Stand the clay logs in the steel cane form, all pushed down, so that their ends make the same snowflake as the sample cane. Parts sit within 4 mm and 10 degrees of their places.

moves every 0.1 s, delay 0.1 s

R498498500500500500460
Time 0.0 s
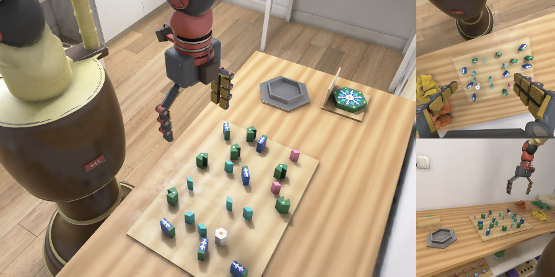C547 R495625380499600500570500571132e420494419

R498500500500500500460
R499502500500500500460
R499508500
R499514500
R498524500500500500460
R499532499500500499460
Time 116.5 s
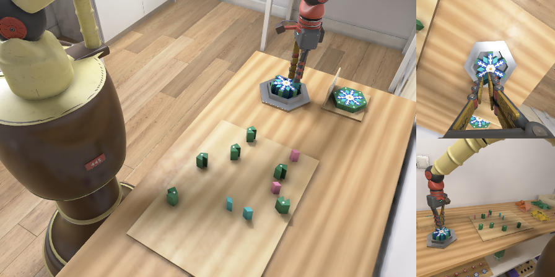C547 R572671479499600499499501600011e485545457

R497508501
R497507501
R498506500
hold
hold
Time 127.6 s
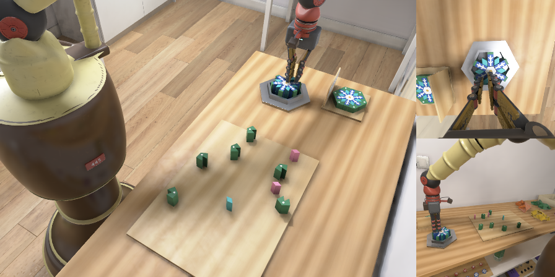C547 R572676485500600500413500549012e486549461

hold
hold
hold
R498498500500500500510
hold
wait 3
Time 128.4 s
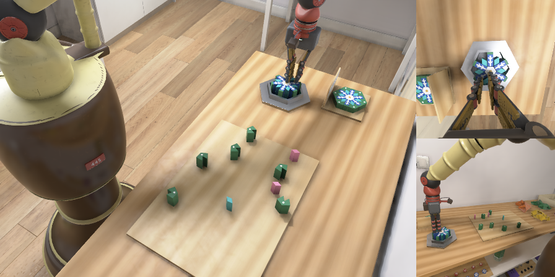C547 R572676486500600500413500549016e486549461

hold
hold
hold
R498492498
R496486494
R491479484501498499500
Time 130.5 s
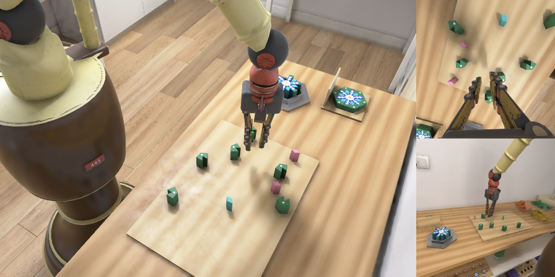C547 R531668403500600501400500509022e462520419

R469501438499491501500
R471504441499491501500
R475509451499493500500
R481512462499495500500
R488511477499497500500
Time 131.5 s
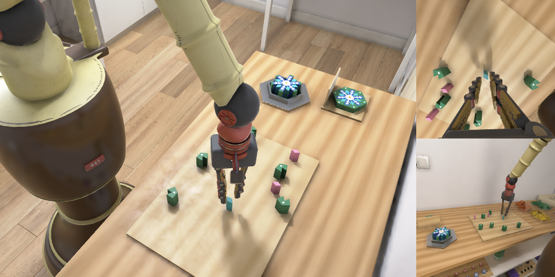C547 R515674370500600501400500493022e456522400

hold
R499500500
R499502500
R499505500
R499506500
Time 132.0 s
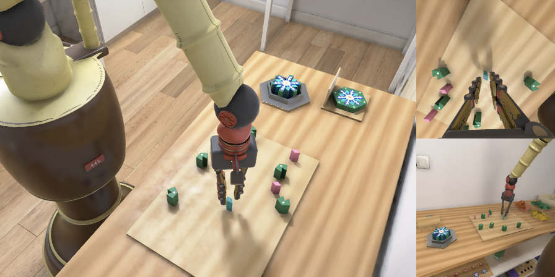C547 R515675370500600500400500492022e457522400

R498507500
R498505500
hold
R499499500
hold
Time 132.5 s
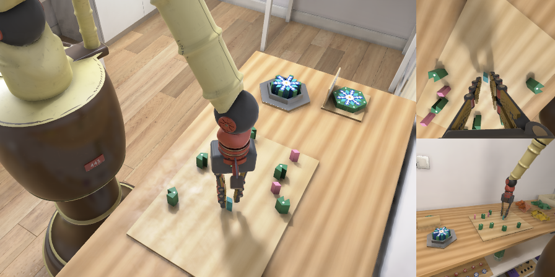C547 R515678370500600500400500492022e458524399

hold
R499498500500500500478
hold
hold
hold
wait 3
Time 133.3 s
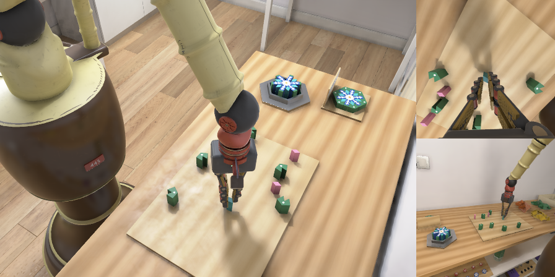C547 R515678370500600500400500492012e458524399

hold
hold
hold
R498493501
R499486503
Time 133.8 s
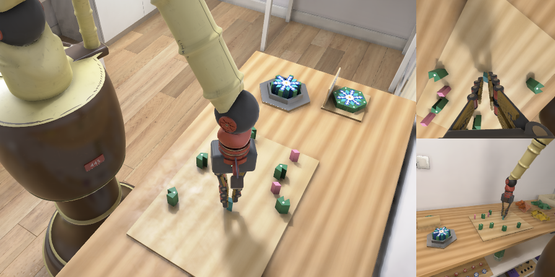C547 R515678370500600500400500492011e458524399

R503475510500501500500
R507468519501503500500
R513467533501505500500
R518471545500506501500
R522481556500507501500
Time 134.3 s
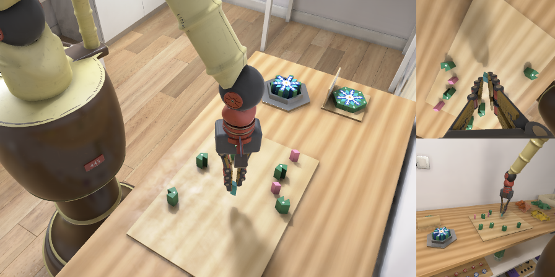C547 R518667377500600501400500496011e454517405

R524489561501508500500
R525496562501509499500
R525497562501509499500
R525498562501509500500
R525498563501509500500
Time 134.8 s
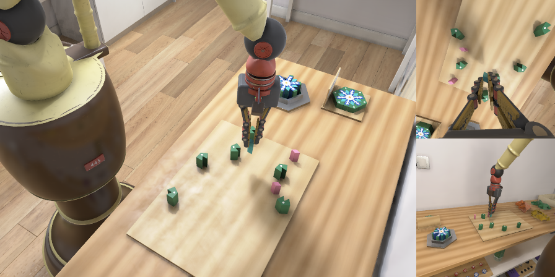C547 R530662407499600499401499510011e459516421

R525499563501509499500
R524499563501508499500
R525498562501508499500
R525499562501509499500
R525499562501509499500
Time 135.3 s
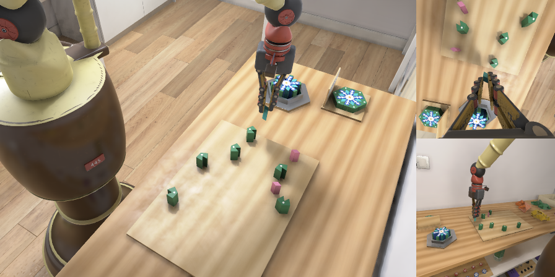C547 R544661438499600499403499525011e466521436

R525499563501509500500
R525498563501509500500
R525499562501509499500
R524499560501508499500
R522501556501507499500
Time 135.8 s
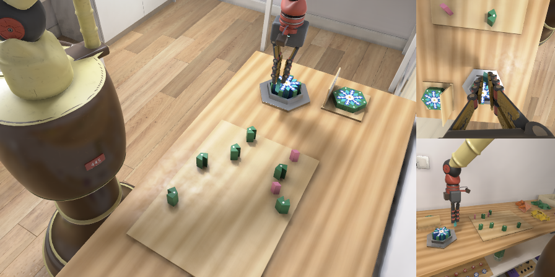C547 R557662469499600499408499540011e474530452

R518504546501506499500
R513506534501505499500
R507506519
R503503509
R500501502500501499500
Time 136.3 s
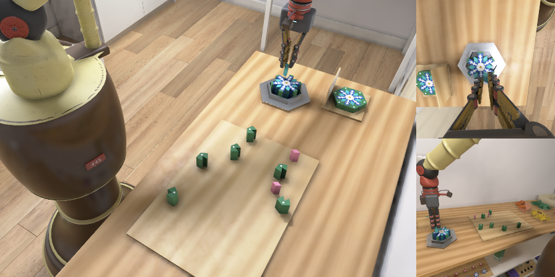C547 R566664490499600499413500549011e480540462

hold
R498499500500500500500
hold
hold
R499500499500499500500
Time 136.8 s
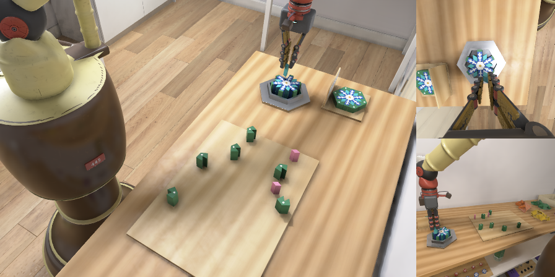C547 R566665491499600499413500549011e480541463

R498503499501498499500
R497505500501498499500
R498505500
R498505500
R499507500
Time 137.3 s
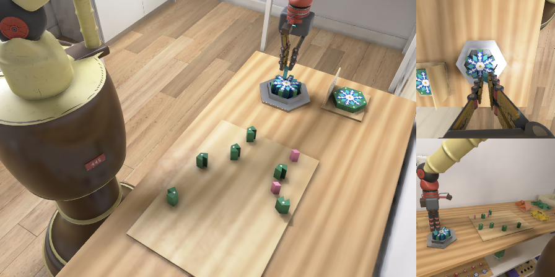C547 R566668491500600500412500547011e481541463

R498509499
R499509499
R498509499
R499507499
R498506499
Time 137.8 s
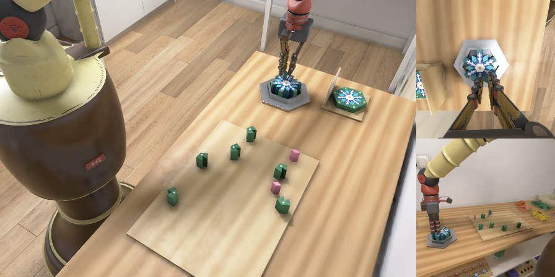C547 R566673491500600500412500547011e482544463

R499504499
R498503500
R498501500
R498500500
hold
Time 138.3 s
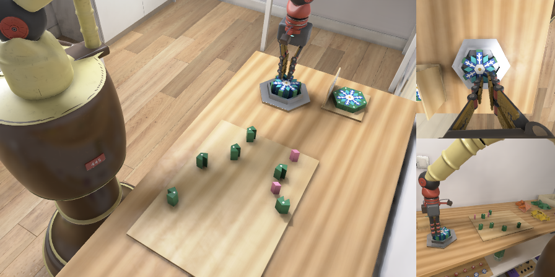C547 R566676490500600500412500547011e483546463

hold
hold
R499498500500500500510
hold
hold
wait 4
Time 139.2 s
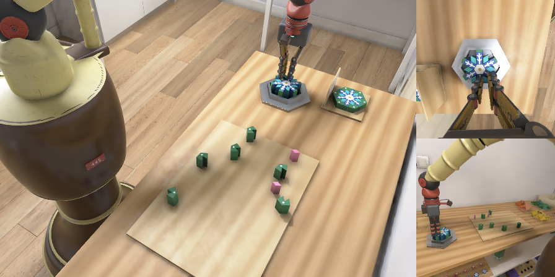C547 R566676490500600500412500547012e483546463

R498498500
hold
hold
hold
hold
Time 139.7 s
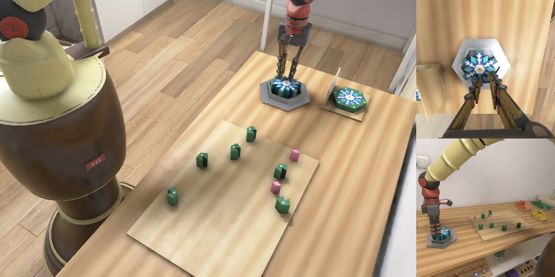C547 R566676490500600500412500547021e483546463

hold
R498492499500500500514
R497486497
R493479489500503500500
R487477479500506500500
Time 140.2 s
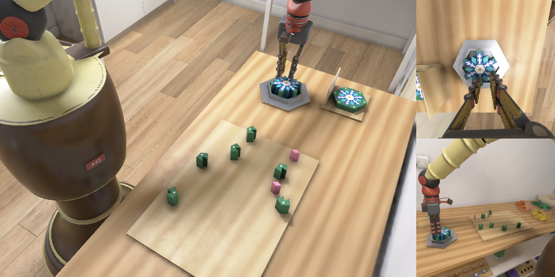C547 R566673490500600500412500547024e482545463

R480481464500509500500
R475489452500512500500
R470495442500515500500
R468497439500516500500
R466498437500516501500
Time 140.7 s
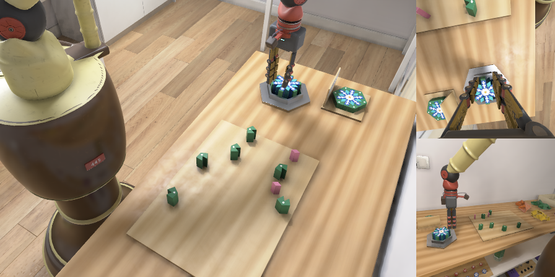C547 R555667468500600500423500564036e475532452

R466499437500516501500
R467501439500516501500
R469504442499515501500
R474509451499512501500
R480512463499509500500
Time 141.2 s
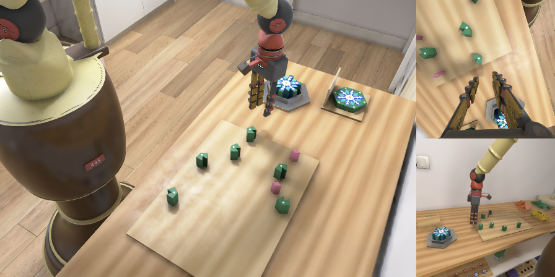C547 R540668440500600501441499581036e467523437

R487511478499506500500
R493508490
R497503497
hold
hold
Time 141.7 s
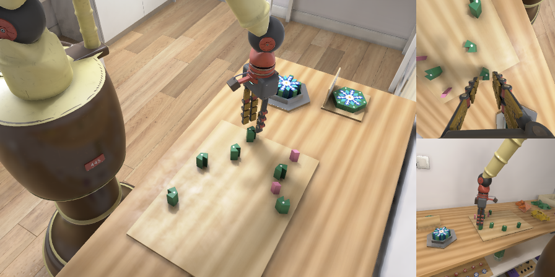C547 R534674430500600501449499586036e466523431

hold
hold
R499500499
R499503498
R498507498
R498509499
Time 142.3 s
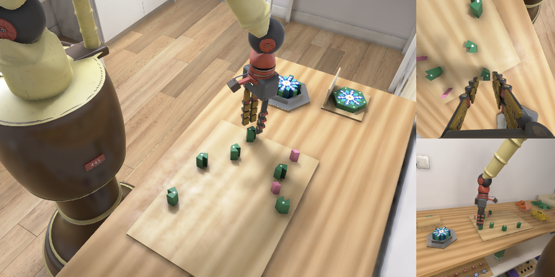C547 R534675429499600500449499586036e467524431

R499508500
R499506500
R499503500
R498500500
hold
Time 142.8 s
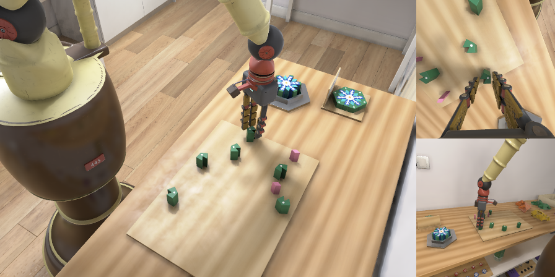C547 R534679429499600500449499586036e469526431

hold
hold
R499498500499501500464
hold
R499498500500500500500
hold
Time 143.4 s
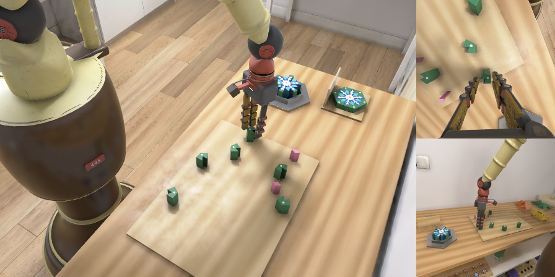C547 R534679429499600500450500587036e469526431

hold
hold
hold
hold
hold
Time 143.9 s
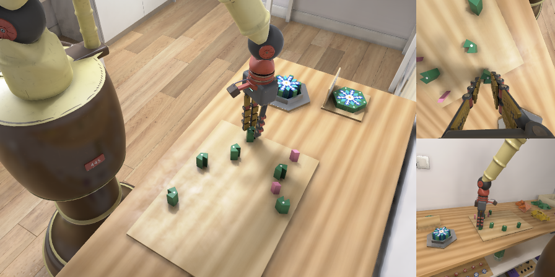C547 R534679429499600500449500586027e469526431

hold
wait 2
R499492501
R500484503500498500500
R503473511500493500500
R507468521500487500500
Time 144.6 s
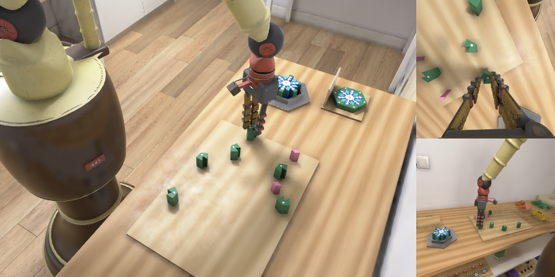C547 R534676429500600500449500586027e467525431

R514466537500479500500
R520471549500471500500
R525482559500465500500
R526491562500462500500
R526497562500461500500
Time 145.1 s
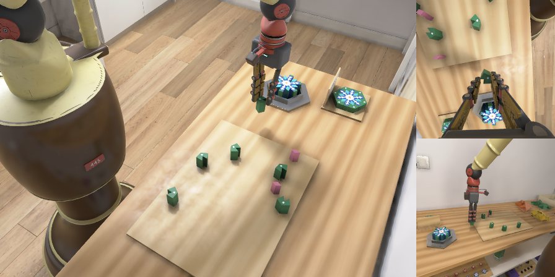C547 R543663448499600499419500559027e466521441

R524500559501463500500
R520503550501470499500
R514506538501477499500
R508506522501486499500
R503504509501493499500
